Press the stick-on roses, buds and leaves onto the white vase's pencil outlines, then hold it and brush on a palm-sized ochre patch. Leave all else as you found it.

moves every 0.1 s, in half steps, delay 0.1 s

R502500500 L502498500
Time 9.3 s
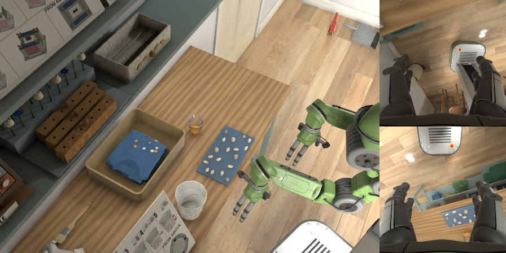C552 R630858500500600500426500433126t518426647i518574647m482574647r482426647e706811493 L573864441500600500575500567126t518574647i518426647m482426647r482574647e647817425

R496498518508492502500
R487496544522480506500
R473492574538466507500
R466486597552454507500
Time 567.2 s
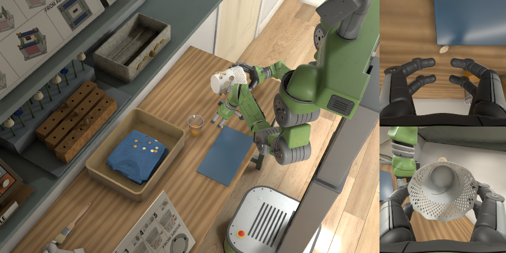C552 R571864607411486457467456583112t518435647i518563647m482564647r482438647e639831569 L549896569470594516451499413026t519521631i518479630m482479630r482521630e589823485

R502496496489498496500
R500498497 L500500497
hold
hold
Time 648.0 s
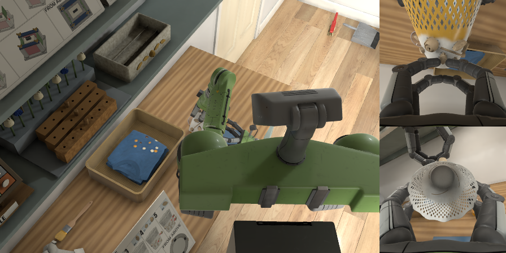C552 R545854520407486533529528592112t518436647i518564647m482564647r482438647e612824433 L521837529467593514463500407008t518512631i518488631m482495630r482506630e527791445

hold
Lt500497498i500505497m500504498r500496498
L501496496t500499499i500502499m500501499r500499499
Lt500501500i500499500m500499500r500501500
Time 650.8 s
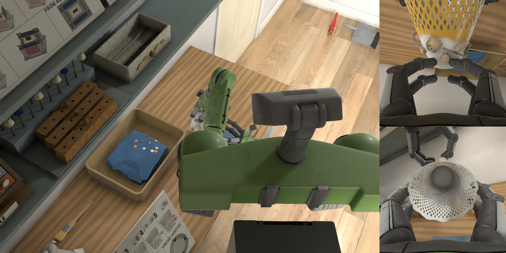C552 R545854521407486533529528592112t518436647i518564647m482564647r482438647e612824433 L521837530467594514463500407020t519518630i518482631m482482631r482518630e527790446

hold
L502498500
hold
L502496500
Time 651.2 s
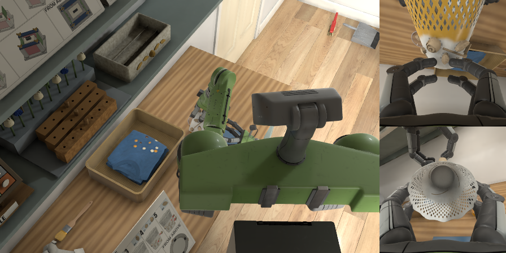C552 R545854521407486533529528592112t518436647i518564647m482564647r482438647e612824433 L521837530467594514463500407020t519518630i518482631m482482631r482518630e527790447

hold
hold
L500498498
hold
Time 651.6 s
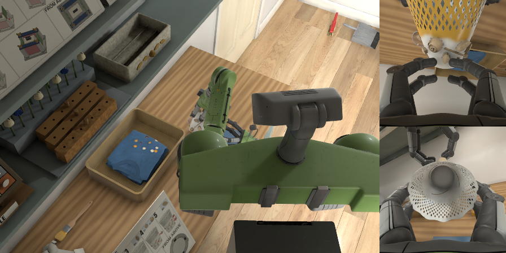C552 R545854521407486533529528592112t518436647i518564647m482564647r482438647e612824433 L521837531467594514463500407020t519518630i518482631m482482631r482518630e527790447

hold
hold
L499494494
L497490490
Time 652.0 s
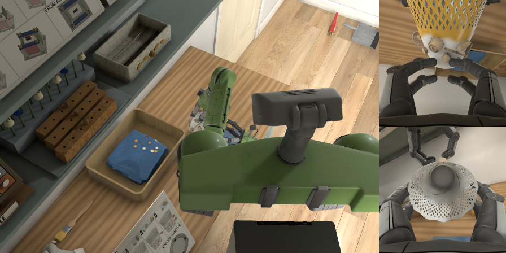C552 R545854521407486533529528592112t518436647i518564647m482564647r482438647e612824433 L521837531467594514463500407020t519518630i518482631m482482631r482518630e527790447

L492490483
L489492476
L490498481
L495504491
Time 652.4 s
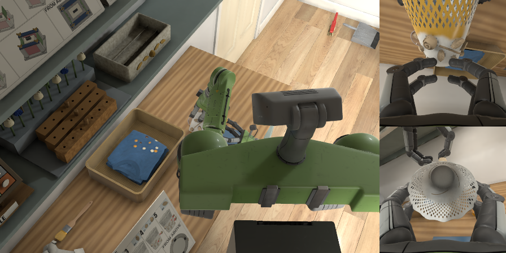C552 R545854521407486533529528592112t518436647i518564647m482564647r482438647e612824433 L520836528467594514463501407020t519518630i518482631m482482631r482518630e526790444

L498508498
L500510500
hold
hold
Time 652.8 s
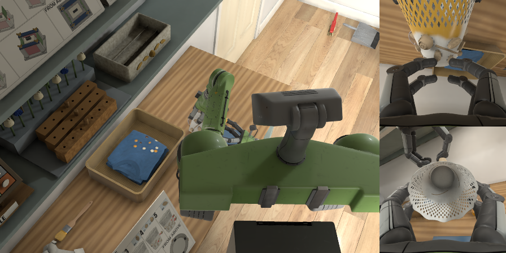C552 R545855521407486533529528592112t518436647i518564647m482564647r482438647e612824433 L519837527467594514463501407020t519518630i518482630m482482631r482518630e526791444

L502494496
L502488496
L506490503
L507496507
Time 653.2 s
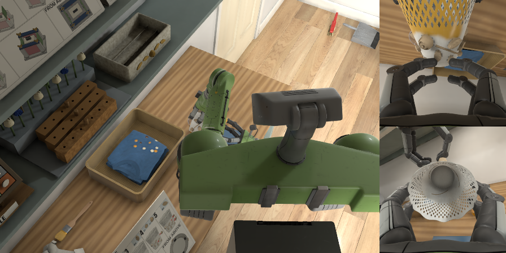C552 R545854521407486533529528592112t518436647i518564647m482564647r482438647e612824433 L520836527467594514463501407020t519518630i518482631m482482631r482518630e526791444

L507504505
L502510500
L501508496
hold
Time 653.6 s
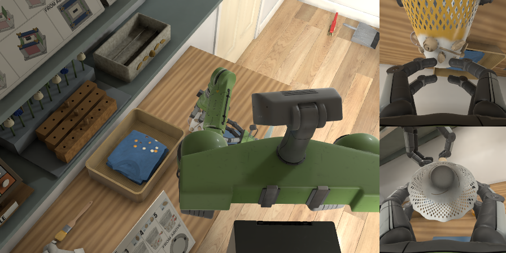C552 R545854521407486533529528592112t518436647i518564647m482564647r482438647e612824433 L521837529467593513463500407020t519518630i518482631m482482631r482518630e527791445

hold
hold
hold
L499498496
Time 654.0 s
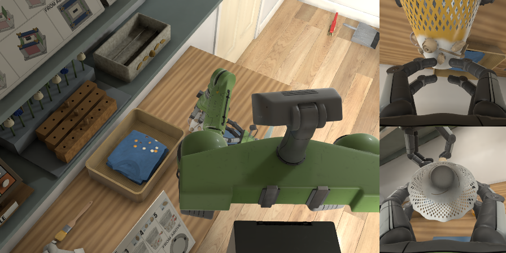C552 R545854521407486533529528592112t518436647i518564647m482564647r482438647e612824433 L521837529467594514463500407020t519518630i518482631m482482631r482518630e527791445

L497496492
L497496492
hold
hold
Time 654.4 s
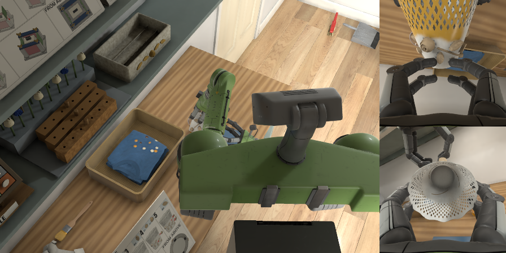C552 R545854521407486533529528592112t518436647i518564647m482564647r482438647e612824433 L520837528467594514463501407020t519518630i518482631m482482631r482518630e526791444

hold
hold
L502494500
L503490504
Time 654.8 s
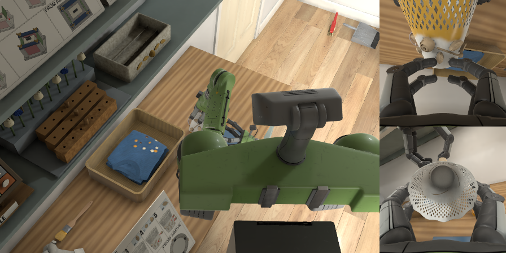C552 R545854521407486533529528592112t518436647i518564647m482564647r482438647e612824433 L520837528467594514463500407020t519518630i518482631m482482631r482518630e526791444

L504490513
L506492519
L504496515
L503502504
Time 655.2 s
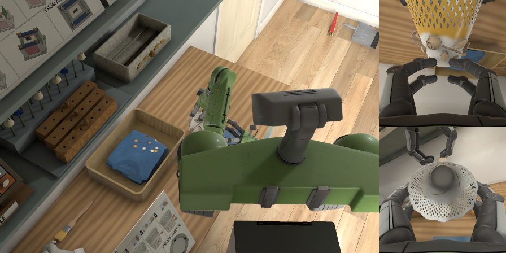C552 R545854521407486533529528592112t518436647i518564647m482564647r482438647e612824433 L521836531467594513463500407020t519518630i518482631m482482631r482518630e527789448

L500506498
L501506496
hold
hold
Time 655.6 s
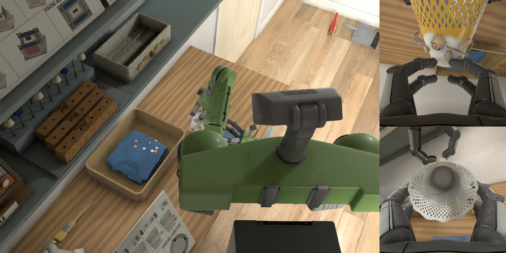C552 R545855521407486533529528592112t518436647i518564647m482564647r482438647e612824433 L521837532467594514463500407020t519518630i518482631m482482631r482518630e527789448

L499496496
L499490494t499501501
L499492490
L500498486
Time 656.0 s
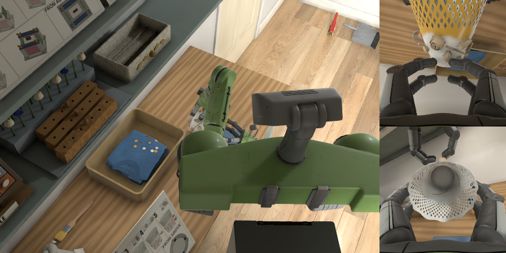C552 R545854521407486533529528592112t518436647i518564647m482564647r482438647e612824433 L521836531467594513463500407020t519518630i518482631m482482631r482518630e527789447

L500504488
L499508494
L500506498
L500502500
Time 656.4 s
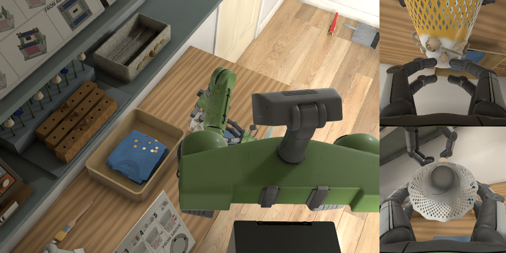C552 R545854520407486533529528592112t518436647i518564647m482564647r482438647e612824433 L521837530467594514463500407021t518518631i518482631m482482631r482518630e527790446

hold
hold
hold
hold
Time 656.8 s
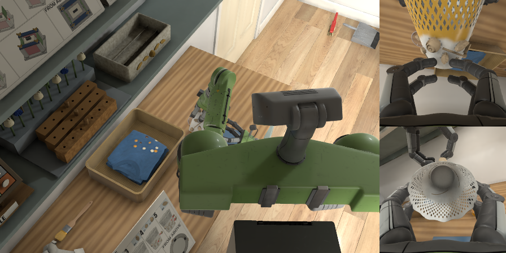C552 R545854521407486533529528592112t518436647i518564647m482564647r482438647e612824433 L521837530467594514463500407021t518518631i518482631m482482631r482518630e527790446

hold
L502498500
L504498502
L504498502
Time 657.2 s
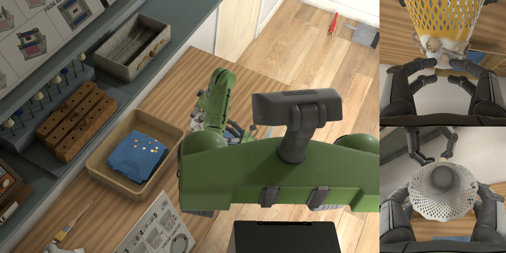C552 R545854521407486533529528592112t518436647i518564647m482564647r482438647e612824433 L521837530467594514463500407021t518518631i518482631m482482631r482518630e527790447

hold
hold
L500496498
hold
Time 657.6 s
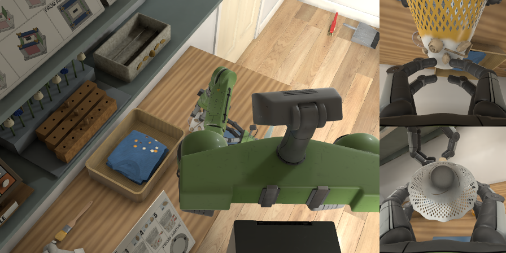C552 R545854521407486533529528592112t518436647i518564647m482564647r482438647e612824433 L522837531467594514463500407021t518518631i518482631m482482631r482518630e527790447

hold
hold
L499494494
L497490494
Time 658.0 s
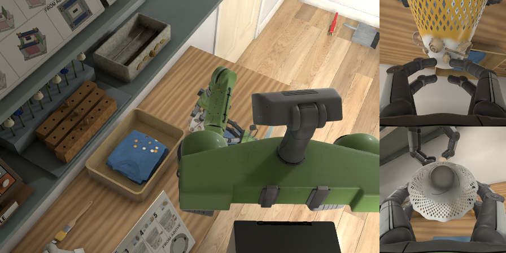C552 R545854521407486533529528592112t518436647i518564647m482564647r482438647e612824433 L522837531467594514463500407021t518518631i518482631m482482631r482518630e527790447

L499490504
L502492514
L504498515
L501504506
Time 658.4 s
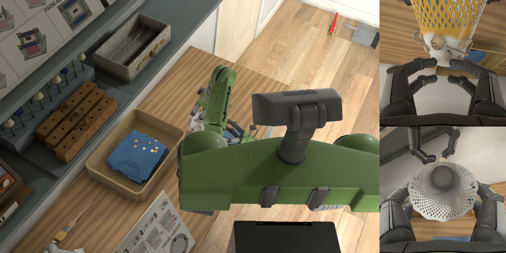C552 R545854520407486533529528592112t518436647i518564647m482564647r482438647e612824433 L522835533467594514463500407021t518518631i518482631m482482631r482518630e527788449

L500510498
L501508496
L501506496t501500500
hold
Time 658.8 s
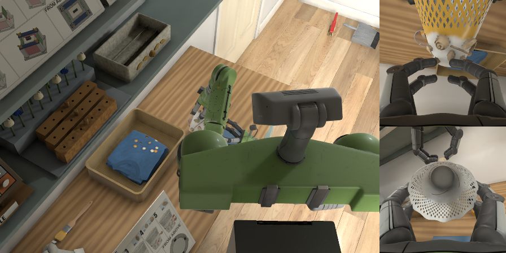C552 R545855521407486534529528592112t518436647i518564647m482564647r482438647e612824433 L522837533467594514463500407021t518518631i518482631m482482631r482518630e527789449

L501496496t501500500
L501488494
L498490486
L497496479
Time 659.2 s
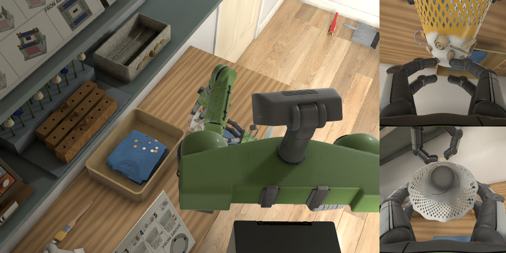C552 R545854521407486533529528592112t518436647i518564647m482564647r482438647e612824433 L522836533467594514463500407021t519518630i518482631m482482631r482518630e527788448

R501498496 L496506481
L499508492t499500500
hold
hold
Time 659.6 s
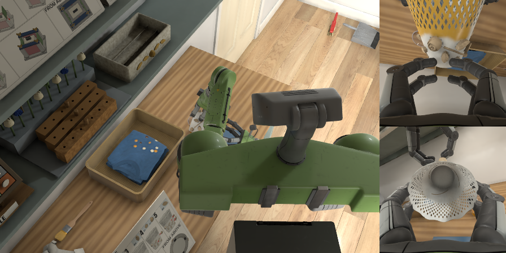C552 R545854520407486533529528592112t518436647i518564647m482564647r482438647e612824433 L521837530467594514463501407021t519518631i518482631m482482631r482518630e527790447

L500500498
hold
hold
hold
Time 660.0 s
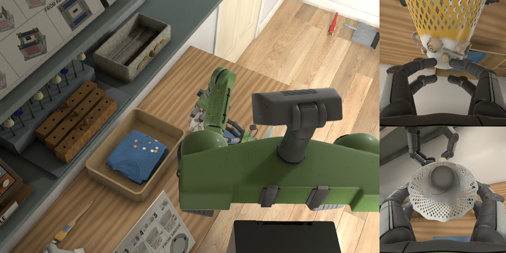C552 R545854521407486533529528592112t518436647i518564647m482564647r482438647e612824433 L521838530467594514463500407021t518518631i518482631m482482631r482518630e527790446

hold
L502498500
L504496502
L504496502
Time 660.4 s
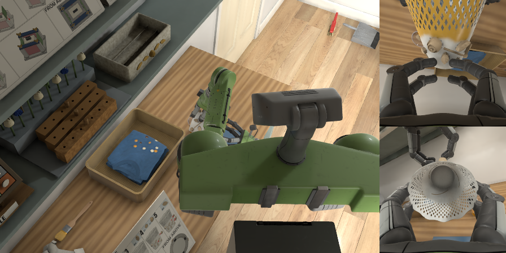C552 R545854521407486533529528592112t518436647i518564647m482564647r482438647e612824433 L521837531467594514463500407021t518518630i518482631m482482631r482518630e527790447

hold
L502498498
L500498498
hold
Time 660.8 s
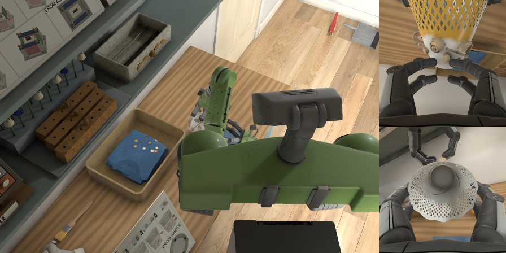C552 R545854521407486533529528592112t518436647i518564647m482564647r482438647e612824433 L522837531467594514463500407021t518518631i518482631m482482631r482518630e527789447

hold
hold
L499494494
L499490492
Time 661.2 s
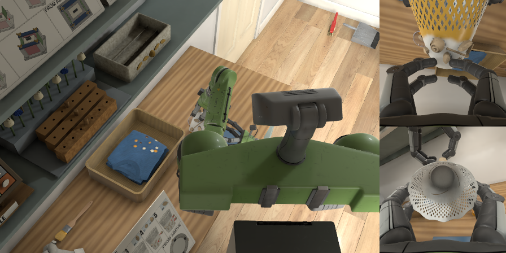C552 R545854521407486533529528592112t518436647i518564647m482564647r482438647e612824433 L522837531467594514463500407021t518518631i518482631m482482631r482518630e527789447

L500488500
L501492508
L501498508
L502504502
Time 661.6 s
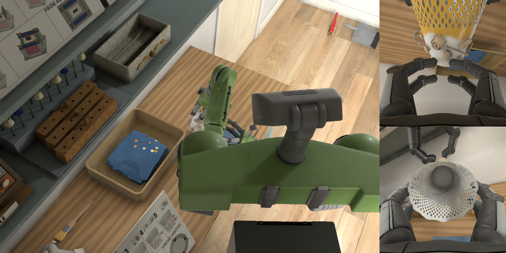C552 R545854521407486533529528592112t518436647i518564647m482564647r482438647e612824433 L522835532467594514463501407021t518518631i518482631m482482631r482518630e527788448

L500506498
L501508496
hold
hold
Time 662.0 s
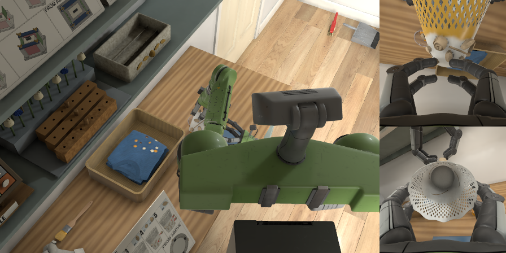C552 R545855521407486533529528592112t518436647i518564647m482564647r482438647e612824433 L522837532467594513463500407020t518518630i518482631m482482631r482518630e527789448

L501494496
L501490494t501500501
L499492490
L498496486
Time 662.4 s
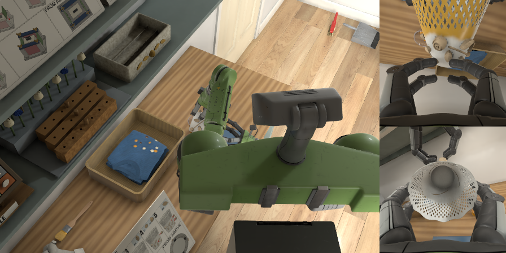C552 R545854521407486533529528592112t518436647i518564647m482564647r482438647e612824433 L522836532467594514463500407020t518518630i518482631m482482631r482518630e527789448

L500504488
L499508494
L500506498t499500500
L500502500
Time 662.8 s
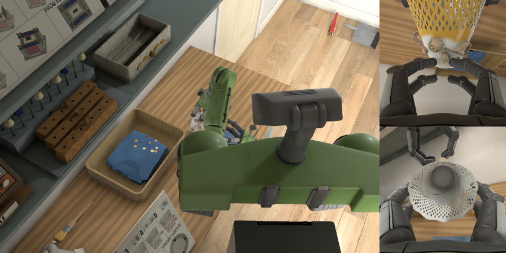C552 R545854521407486533529528592112t518436647i518564647m482564647r482438647e612824433 L522837530467594514463500407020t519518631i518482631m482482631r482518630e527790447

hold
hold
hold
hold
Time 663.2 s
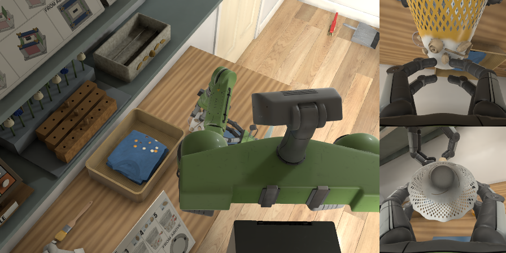C552 R545854521407486533529528592112t518436647i518564647m482564647r482438647e612824433 L522837531467594514463500407020t518518631i518482631m482482631r482518630e527790447

hold
L502498498
L502496502
L502496502
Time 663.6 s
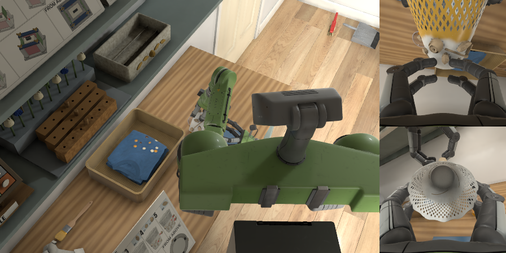C552 R545854521407486533529528592112t518436647i518564647m482564647r482438647e612824433 L522837531467594514463500407020t518518631i518482631m482482631r482518630e527789447

hold
hold
hold
Lt501500499
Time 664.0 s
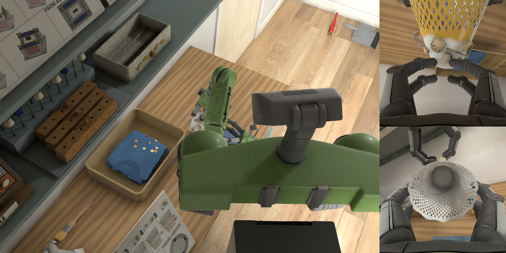C552 R545854521407486533529528592112t518436647i518564647m482564647r482438647e612824433 L522837531467594514463500407020t518518631i518482631m482482631r482518630e527789448

hold
hold
hold
L502498500
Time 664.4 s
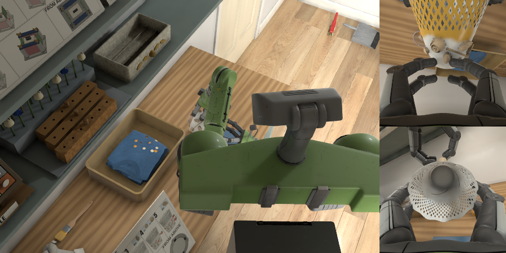C552 R545854521407486533529528592112t518436647i518564647m482564647r482438647e612824433 L522837531467594514463500407021t519518630i518482631m482482631r482518630e527789448

hold
hold
hold
L501498496
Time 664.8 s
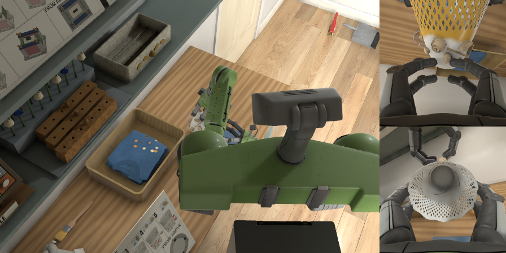C552 R545854521407486534529528592112t518436647i518564647m482564647r482438647e612824433 L522837532467594514463500407021t519519630i518482631m482482631r482518630e527789448

L499498494t499498500
L497500492
hold
hold
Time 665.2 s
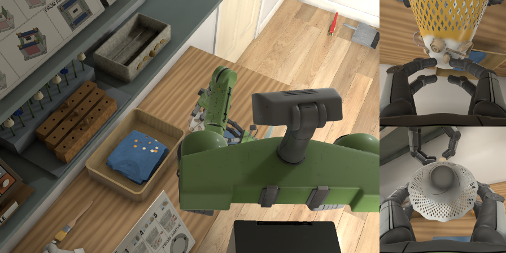C552 R545854521407486533529528592112t518436647i518564647m482564647r482438647e612824433 L522837531467594514463500407020t518517630i518482631m482482631r482518630e527789447

L502496500t500501500
L502498502
L502498502
hold
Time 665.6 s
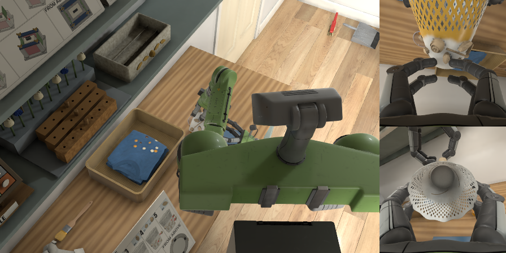C552 R545854521407486533529528592112t518436647i518564647m482564647r482438647e612824433 L522837532467594514463500407021t518518631i518482631m482482631r482518630e527789448

hold
L501498496t501499500
hold
hold
